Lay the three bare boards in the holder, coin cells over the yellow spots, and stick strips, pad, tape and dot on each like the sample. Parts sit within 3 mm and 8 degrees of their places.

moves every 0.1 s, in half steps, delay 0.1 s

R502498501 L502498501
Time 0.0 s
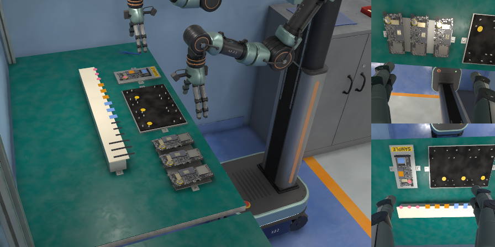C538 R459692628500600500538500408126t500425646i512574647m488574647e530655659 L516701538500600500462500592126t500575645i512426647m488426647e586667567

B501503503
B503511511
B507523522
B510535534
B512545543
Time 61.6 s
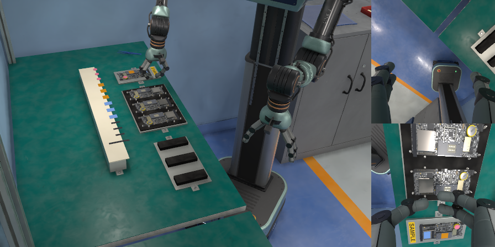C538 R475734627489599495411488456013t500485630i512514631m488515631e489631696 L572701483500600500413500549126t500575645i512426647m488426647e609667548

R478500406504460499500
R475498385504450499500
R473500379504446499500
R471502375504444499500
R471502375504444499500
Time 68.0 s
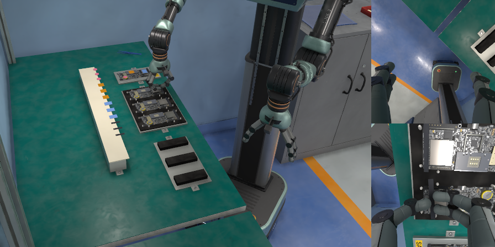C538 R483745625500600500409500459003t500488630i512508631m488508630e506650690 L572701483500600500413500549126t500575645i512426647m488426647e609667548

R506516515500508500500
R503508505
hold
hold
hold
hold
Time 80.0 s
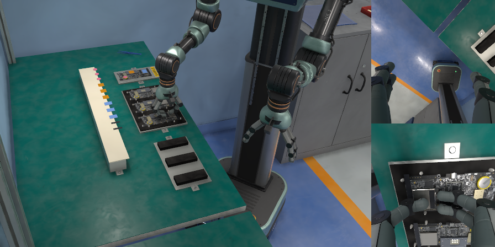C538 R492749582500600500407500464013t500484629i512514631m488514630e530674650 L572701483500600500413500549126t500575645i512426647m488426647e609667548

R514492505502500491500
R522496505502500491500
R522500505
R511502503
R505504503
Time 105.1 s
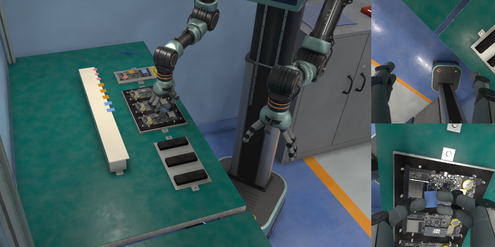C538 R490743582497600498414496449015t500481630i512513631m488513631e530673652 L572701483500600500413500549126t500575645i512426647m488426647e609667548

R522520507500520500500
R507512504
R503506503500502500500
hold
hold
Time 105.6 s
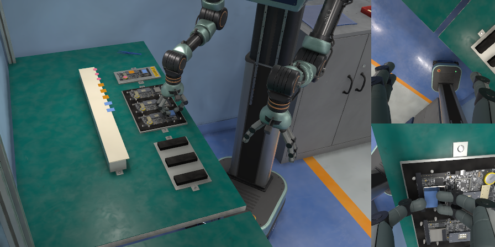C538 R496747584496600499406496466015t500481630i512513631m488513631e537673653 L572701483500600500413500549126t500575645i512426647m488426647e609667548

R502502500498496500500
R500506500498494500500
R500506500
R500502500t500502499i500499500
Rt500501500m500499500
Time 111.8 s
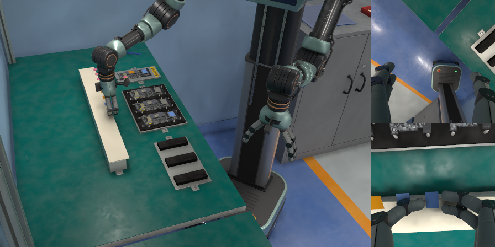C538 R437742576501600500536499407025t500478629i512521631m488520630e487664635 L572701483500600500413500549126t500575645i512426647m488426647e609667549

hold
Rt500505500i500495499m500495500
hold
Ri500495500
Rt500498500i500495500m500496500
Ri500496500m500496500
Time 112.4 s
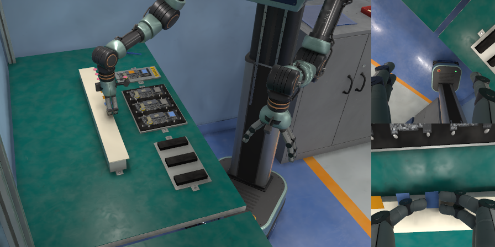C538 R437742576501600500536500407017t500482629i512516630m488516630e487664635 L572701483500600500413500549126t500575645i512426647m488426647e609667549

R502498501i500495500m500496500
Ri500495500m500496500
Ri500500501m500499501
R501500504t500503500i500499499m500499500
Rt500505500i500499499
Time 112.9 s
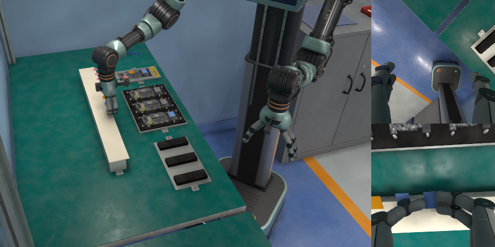C538 R437742576501600500536499407015t500479629i512512631m488512630e487664635 L572701483500600500413500549126t500575645i512426647m488426647e610667548

Rt500505499m500499499
Rt500504499i500497499m500498499
Rm500497499
hold
hold
R511488503500508500500t500503499i500497499m500498499
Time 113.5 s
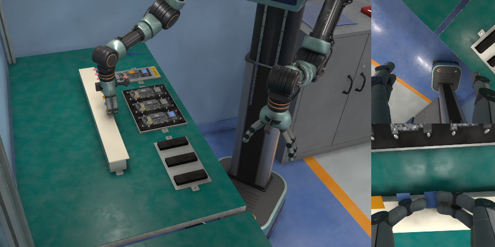C538 R437741577501600500536500407015t500481630i512513631m488513631e487664635 L572701483500600500413500549126t500575645i512426647m488426647e609667548

R523476511498520500500i500498499
R546476526498542500500
R570486540498560500500
R582494547498568500500
R584500547498570500500
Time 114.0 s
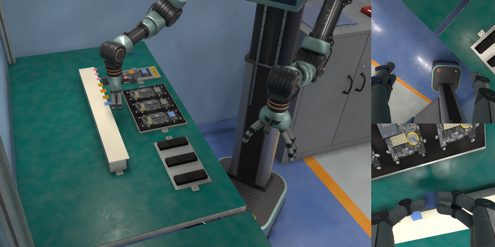C538 R445738581501600499509499400015t500481630i512513631m488513631e491665646 L572701483500600500413500549126t500575645i512426647m488426647e610667549

R584506547498574500500
R584512545498574500500
R581512543498572500500
R582512545500570500500
R582512545500570500500
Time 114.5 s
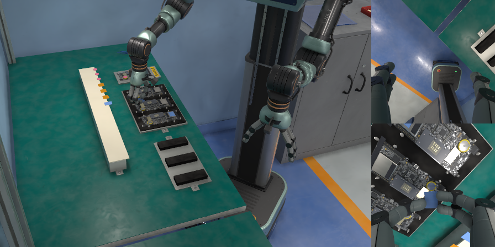C538 R466740593498600498448497415015t500481630i512513631m488513631e503665665 L572701483500600500413500549126t500575645i512426647m488426647e609667548

R579514544498570500500
R572518540499564502500
R562520534500556502500
R541522523500538500500
R521520511500520500500
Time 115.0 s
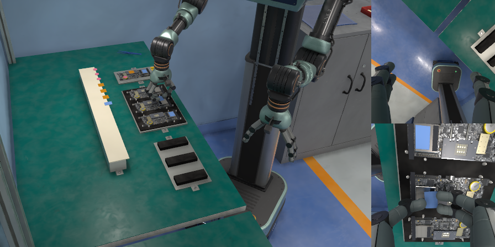C538 R485745604496600499410496457015t500481630i512513631m488513631e519664674 L572701483500600500413500549126t500575645i512426647m488426647e609667548

R507512504
hold
hold
hold
R500502502498498500500
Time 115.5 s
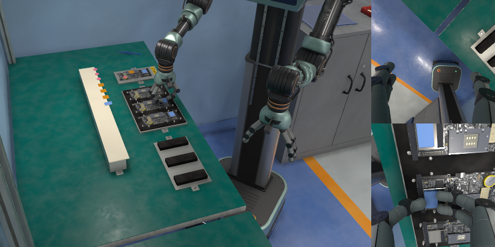C538 R488747605496600499406496465015t500481630i512513631m488513631e523665674 L572701483500600500413500549126t500575645i512426647m488426647e609667548

R499506502498496500500
R500508502
R500504502500498500500t500502499i500499499m500499499
Rt500501500i500499500m500499500
R500500502t500499500i500501500m500501500
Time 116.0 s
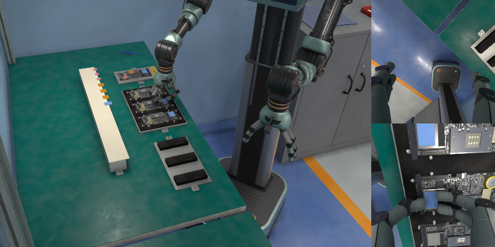C538 R487749605496600498407495464015t500481630i512513631m488513631e523665674 L572701483500600500413500549126t500575645i512426647m488426647e609667548

Rt500497500i500502500m500502500
Ri500503500m500503500
hold
Rt500497500i500504500m500503500
R502500501
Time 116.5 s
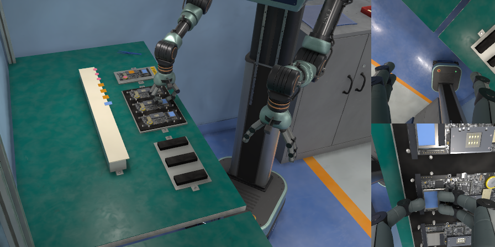C538 R487749606496600498407495463019t500479629i512515631m488515631e522665675 L572701483500600500413500549126t500575645i512426647m488426647e609667548

R505498503t500500501i500503501
Rt500501500i500503501m500502500
R502496501i500501501m500501500
R502494500
R500492500t500501500i500502500m500501500
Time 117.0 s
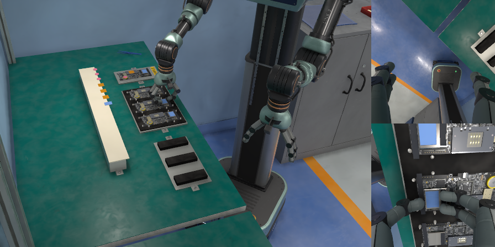C538 R488749606496600498407495464023t500478630i512518631m488518631e523665675 L572701483500600500413500549126t500575645i512426647m488426647e609667548

R500494502i500501499
Rt500502500
R502498501
hold
R504498501
R509498504502500493500
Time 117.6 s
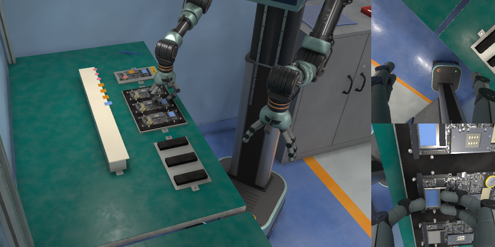C538 R488748606496600498407495463022t500480629i512519631m488518631e523664675 L572701483500600500413500549126t500575645i512426647m488426647e609667548

R518498506505500488500
R520498505505500486500
R522498507505500486500
R516500504504500491500
R511504503
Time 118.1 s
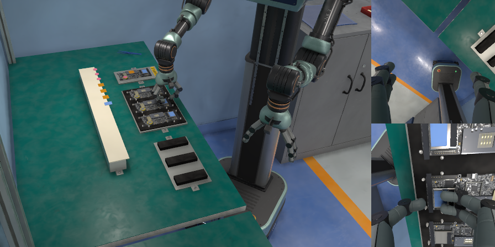C538 R492748607505600502407505463022t500480629i512519631m488518631e522665674 L572701483500600500413500549126t500575645i512426647m488426647e609667548

R505506503
R502506501
hold
Ri500500501
Rm500501501
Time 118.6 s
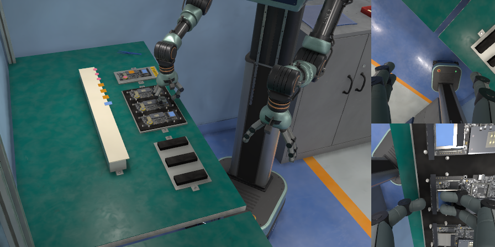C538 R493749607506600503407507464021t500480629i512519630m488518630e522665673 L572701483500600500413500549126t500575645i512426647m488426647e609667548

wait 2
R494488500500492498500t500498500i500503501m500504501
R480476495498480499500
R451470486498460500500
R424470476496442501500i500501500m500501500
R408474472496432501500m500499500
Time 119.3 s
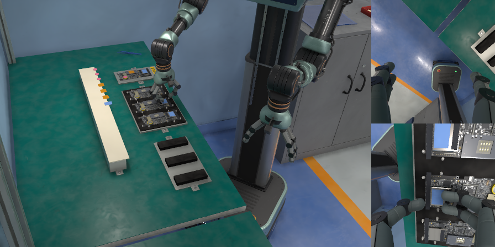C538 R488745606506600503413507450026t500478630i512521631m488521631e517665674 L572701483500600500413500549126t500575645i512426647m488426647e609667548

R404478471496428501500m500499500
R406480470496428501500
R406478470496428501500
R408480470497428503500
R408482470495428503500
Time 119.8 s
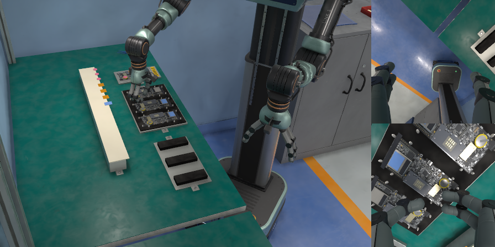C538 R463740597504600502459504409026t500478629i512521631m488521631e497663665 L572701483500600500413500549126t500575645i512426647m488426647e609667548

R406488470494430501500
R406492470496430501500
R415500474496436501500
R435506479497448503500
R459512486499466502500
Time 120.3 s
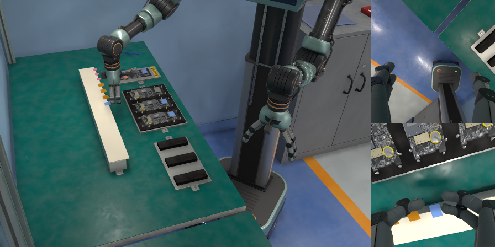C538 R439738589503600500519500402026t500478629i512521631m488520631e485661650 L572701483500600500413500549126t500575645i512426647m488426647e609667548

R484514494499482502500
R496510499
hold
R502498501500500500500
hold
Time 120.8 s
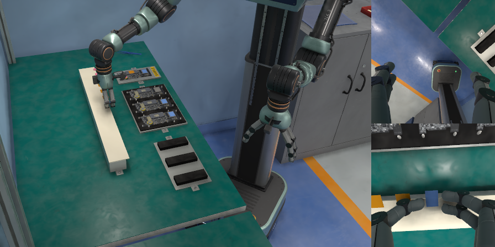C538 R433741587502600500535499407026t500478629i512521631m488520631e484661645 L572701483500600500413500549126t500575645i512426647m488426647e609667549

hold
hold
R504502499
R504506499500500502500
hold
R502502501
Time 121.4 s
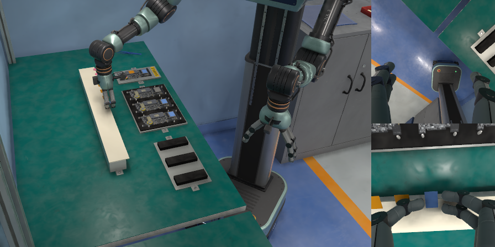C538 R433741587502600500536499407026t500478629i512521631m488520631e484662644 L572701483500600500413500549126t500575645i512426647m488426647e609667549

hold
R500500502t500504500i500496500m500496500
Rt500505500i500495500m500495500
Ri500495500
Rt500498501i500495500m500495501
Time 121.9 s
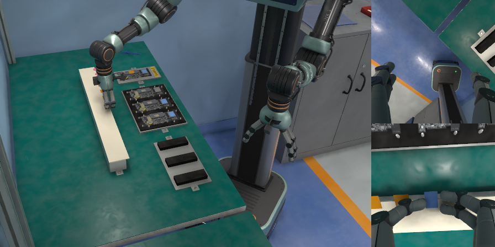C538 R433742587502600500536499407019t500481629i512518631m488517630e484662644 L572701483500600500413500549126t500575645i512426647m488426647e609667549

R504498501i500495500m500496501
Rt500497500i500495500m500495500
R502500501i500495500m500495500
Ri500495500m500498500
Rt500503499i500499499
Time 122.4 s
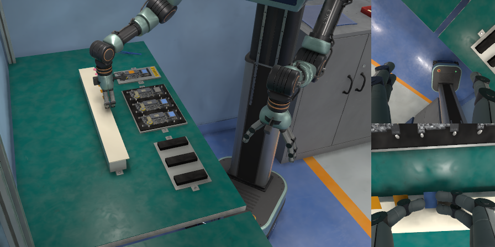C538 R433741587502600500536499407016t500479629i512511631m488511631e484662644 L572701483500600500413500549126t500575645i512426647m488426647e609667548

Rt500505499i500498498m500498499
hold
hold
hold
R510486508500508500500i500498499
R521476517500520500500
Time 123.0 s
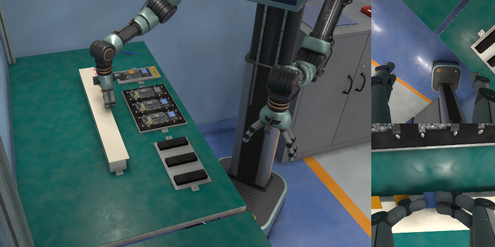C538 R433741587502600500536499407015t500480629i512512631m488512631e484662644 L572701483500600500413500549126t500575645i512426647m488426647e609667549

R540476537498540500500m500498499
R561486555498558500500
R576496563498568500500t500503499
R579502567498572500500
R576506565498572500500
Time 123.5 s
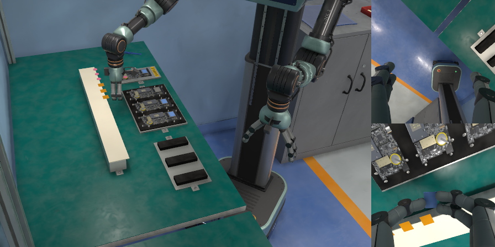C538 R444738597501600499497499400015t500480630i512512631m488512631e487658662 L572701483500600500413500549126t500575645i512426647m488426647e609667549

R576510565498574500500
R576512563498572500500
R576512565500572500500
R576512565500572500500
R574514564498572500500
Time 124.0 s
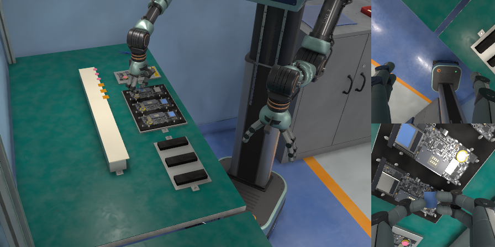C538 R463741614498600498438497421015t500480630i512512631m488512631e493650682 L572701483500600500413500549126t500575645i512426647m488426647e609667548

R566516556498564500500
R555518548500554500500
R536520528500536500500
R520520514500518502500
R507512504500506502500
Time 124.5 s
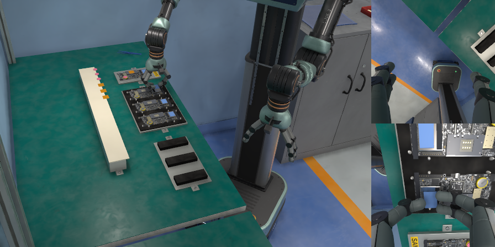C538 R478746627497600498408496462015t500480630i512512631m488512631e502645692 L572701483500600500413500549126t500575645i512426647m488426647e609667548

R502504501
hold
hold
R502502501
R502506501
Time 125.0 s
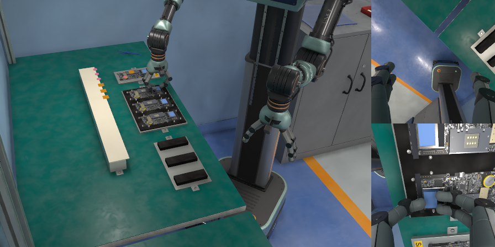C538 R479748628496600499407496464015t500480630i512512631m488512631e505647692 L572701483500600500413500549126t500575645i512426647m488426647e609667548

R502506501
Ri500499500
R502500500t500501500m500499500
Rt500499500i500501500m500501500
Rt500497500i500502500m500502500
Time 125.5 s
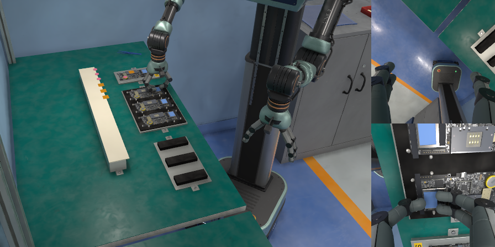C538 R479749628496600499407496464015t500480630i512512631m488512631e506648691 L572701483500600500413500549126t500575645i512426647m488426647e609667548

Ri500503500m500503500
hold
Rt500498500
Rt500501500i500502500
Rt500500501i500503500m500502500
R503500503t500500501i500504500
Ri500502500m500502500
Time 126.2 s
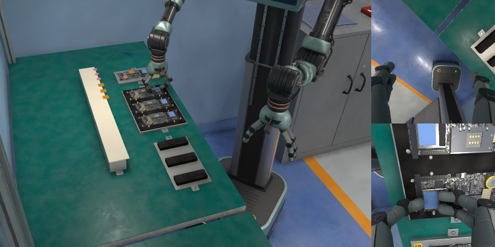C538 R479749628496600499407496464021t500478630i512516631m488515631e506648691 L572701483500600500413500549126t500575645i512426647m488426647e609667548

R505498503
R502496501t500500499
R502492501m500502500
Rt500501499i500502500m500502500
R502494501t500502500
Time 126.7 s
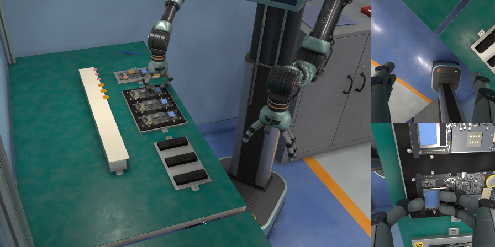C538 R479748628496600499407496464023t500477630i512517631m488517631e505647692 L572701483500600500413500549126t500575645i512426647m488426647e609667548

hold
Rt500502500
hold
R502498501500502498500
R511498503500502494500
R518496506503500489500
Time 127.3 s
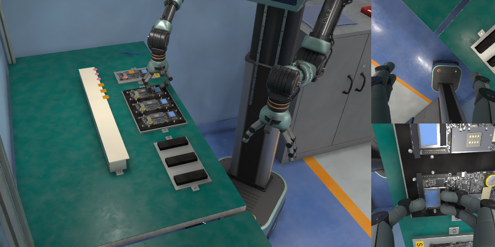C538 R480748628497600499406497465022t500480630i512519631m488518631e505647692 L572701483500600500413500549126t500575645i512426647m488426647e609667548

R522498507505498486500
R520498507505500486500
R516502506
R509502504
R506504500
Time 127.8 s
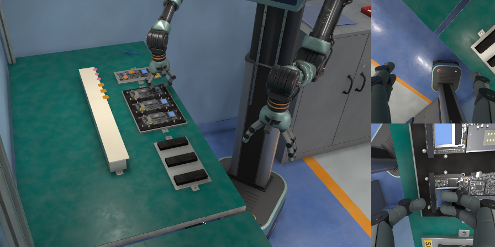C538 R484748630506600502407507465022t500480630i512519631m488518631e504647691 L572701483500600500413500549126t500575645i512426647m488426647e609667548

R504506501
hold
hold
Rm500501501
hold
Ri500500501
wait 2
R495488497500492498500t500498500i500503501m500504501
R483476490500480498500m500505502
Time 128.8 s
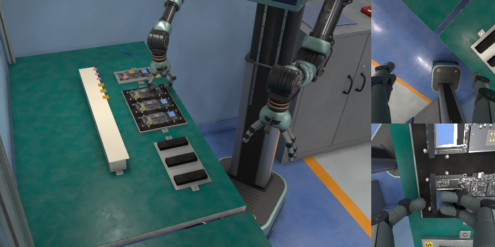C538 R484749630506600502407506465021t500480630i512518630m488518630e505648691 L572701483500600500413500549126t500575645i512426647m488426647e609667548

R454468474498458500500m500504501
R431470462498442500500m500501500
R414474454498430500500m500499499
R411478450496428501500
R414478452496428501500
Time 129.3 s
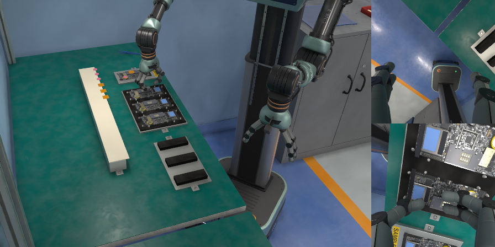C538 R471742622505600503427506432026t500478630i512521631m488522631e494647686 L572701483500600500413500549126t500575645i512426647m488426647e609667548

R412478452497426503500
R412480452497428503500
R411482450497426503500
R414488452496428501500
R412492452496428501500
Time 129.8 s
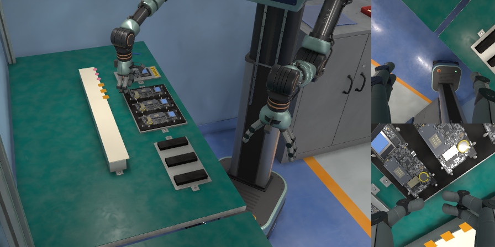C538 R448738609503600502482503402026t500478630i512521631m488521631e485652672 L572701483500600500413500549126t500575645i512426647m488426647e609667548

R423500458497436503500
R437506464497446503500
R462512479499464502500
R482514492499482502500
R498510499
